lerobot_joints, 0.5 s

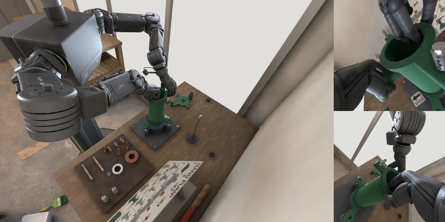R joints 118 44 -126 133 59 -36 48, 421 -64 285, 9 -2 -100, 57 82 3, 1, tips 13 32 103, 20 45 105, 6 45 105, -9 36 47, -18 35 43. L joints 83 38 -95 118 51 -60 54, 483 32 236, 0 0 -100, -82 57 0, 1, tips 14 -31 102, 17 -47 104, 4 -43 104, -11 -55 102, -24 -57 92. Torso joints 802. Base. Camera 527 -575 839, -3 64 -77, 99 14 7
{"right_j1.pos": 118.5, "right_j2.pos": 43.8, "right_j3.pos": -125.9, "right_j4.pos": 133.1, "right_j5.pos": 59.5, "right_j6.pos": -36.1, "right_j7.pos": 48.3, "right_grip.pos": 1, "right_thumb_x.pos": 12.8, "right_thumb_y.pos": 31.7, "right_thumb_z.pos": 103.2, "right_index_x.pos": 20.0, "right_index_y.pos": 45.0, "right_index_z.pos": 105.0, "right_middle_x.pos": 6.0, "right_middle_y.pos": 45.2, "right_middle_z.pos": 104.7, "right_ring_x.pos": -8.9, "right_ring_y.pos": 35.8, "right_ring_z.pos": 47.0, "right_little_x.pos": -18.4, "right_little_y.pos": 35.5, "right_little_z.pos": 42.5, "left_j1.pos": 82.8, "left_j2.pos": 38.5, "left_j3.pos": -94.6, "left_j4.pos": 117.8, "left_j5.pos": 51.0, "left_j6.pos": -60.1, "left_j7.pos": 54.4, "left_grip.pos": 2, "left_thumb_x.pos": 13.6, "left_thumb_y.pos": -31.3, "left_thumb_z.pos": 102.5, "left_index_x.pos": 17.4, "left_index_y.pos": -47.4, "left_index_z.pos": 104.4, "left_middle_x.pos": 3.9, "left_middle_y.pos": -43.1, "left_middle_z.pos": 103.9, "left_ring_x.pos": -10.5, "left_ring_y.pos": -54.5, "left_ring_z.pos": 102.3, "left_little_x.pos": -23.7, "left_little_y.pos": -57.2, "left_little_z.pos": 92.2, "t1.pos": 801.5, "forward.pos": 0.0, "left.pos": 0.0, "turn_left.pos": 0.0}

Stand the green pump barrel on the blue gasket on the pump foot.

{"right_j1.pos": 115.2, "right_j2.pos": 43.1, "right_j3.pos": -125.5, "right_j4.pos": 133.0, "right_j5.pos": 55.1, "right_j6.pos": -37.9, "right_j7.pos": 51.7, "right_grip.pos": 0, "right_thumb_x.pos": 14.5, "right_thumb_y.pos": 64.2, "right_thumb_z.pos": 85.0, "right_index_x.pos": 14.9, "right_index_y.pos": 25.5, "right_index_z.pos": 94.5, "right_middle_x.pos": 3.2, "right_middle_y.pos": 27.7, "right_middle_z.pos": 93.9, "right_ring_x.pos": -8.6, "right_ring_y.pos": 35.9, "right_ring_z.pos": 47.2, "right_little_x.pos": -17.8, "right_little_y.pos": 34.8, "right_little_z.pos": 43.2, "left_j1.pos": 81.3, "left_j2.pos": 38.3, "left_j3.pos": -95.3, "left_j4.pos": 116.8, "left_j5.pos": 49.7, "left_j6.pos": -58.6, "left_j7.pos": 53.2, "left_grip.pos": 0, "left_thumb_x.pos": 18.0, "left_thumb_y.pos": -64.9, "left_thumb_z.pos": 82.6, "left_index_x.pos": 16.1, "left_index_y.pos": -25.8, "left_index_z.pos": 94.4, "left_middle_x.pos": 4.4, "left_middle_y.pos": -35.6, "left_middle_z.pos": 99.4, "left_ring_x.pos": -9.6, "left_ring_y.pos": -49.4, "left_ring_z.pos": 100.1, "left_little_x.pos": -22.4, "left_little_y.pos": -54.8, "left_little_z.pos": 91.5, "t1.pos": 802.4, "forward.pos": 0.0, "left.pos": 0.0, "turn_left.pos": 0.0}
